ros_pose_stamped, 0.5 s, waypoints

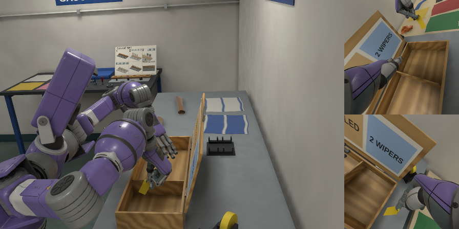R 436 -71 1073, -42 0 -91, 91 0 -42, 0, tips 7 54 120, 20 34 118, 6 47 63, -10 43 55. L 392 218 1043, -16 13 -98, -75 63 21, 30, tips 55 -104 74, 27 -143 97, 5 -153 102, -18 -145 97. Base. Camera 620 -889 1628, -12 92 -37, 99 10 -6
right_pose: {position: {x: 0.4358, y: -0.0712, z: 1.0725}, orientation: {x: -0.690, y: -0.691, z: 0.154, w: 0.153}}
right_gripper: {position: 0.0000}
right_thumb: {thumb_x: 0.0071, thumb_y: 0.0537, thumb_z: 0.1203}
right_index: {index_x: 0.0199, index_y: 0.0336, index_z: 0.1180}
right_middle: {middle_x: 0.0060, middle_y: 0.0465, middle_z: 0.0628}
right_ring: {ring_x: -0.0099, ring_y: 0.0435, ring_z: 0.0555}
left_pose: {position: {x: 0.3923, y: 0.2176, z: 1.0429}, orientation: {x: 0.419, y: -0.902, z: -0.094, w: 0.043}}
left_gripper: {position: 0.0295}
left_thumb: {thumb_x: 0.0551, thumb_y: -0.1037, thumb_z: 0.0744}
left_index: {index_x: 0.0270, index_y: -0.1434, index_z: 0.0967}
left_middle: {middle_x: 0.0045, middle_y: -0.1532, middle_z: 0.1020}
left_ring: {ring_x: -0.0177, ring_y: -0.1451, ring_z: 0.0975}
base: {forward: 0.0000, left: 0.0000, turn_left: 0.000}

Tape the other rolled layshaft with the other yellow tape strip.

right_pose: {position: {x: 0.4358, y: -0.0717, z: 1.0727}, orientation: {x: -0.691, y: -0.689, z: 0.154, w: 0.154}}
right_thumb: {thumb_x: 0.0185, thumb_y: 0.0749, thumb_z: 0.1091}
right_index: {index_x: 0.0230, index_y: 0.0198, index_z: 0.1083}
right_middle: {middle_x: 0.0061, middle_y: 0.0444, middle_z: 0.0631}
left_pose: {position: {x: 0.3916, y: 0.2168, z: 1.0431}, orientation: {x: 0.419, y: -0.902, z: -0.094, w: 0.043}}
left_gripper: {position: 0.0303}
left_thumb: {thumb_x: 0.0550, thumb_y: -0.1043, thumb_z: 0.0743}
left_index: {index_x: 0.0271, index_y: -0.1432, index_z: 0.0963}
left_middle: {middle_x: 0.0045, middle_y: -0.1531, middle_z: 0.1021}
base: {forward: -0.0029, left: 0.0277, turn_left: 0.002}
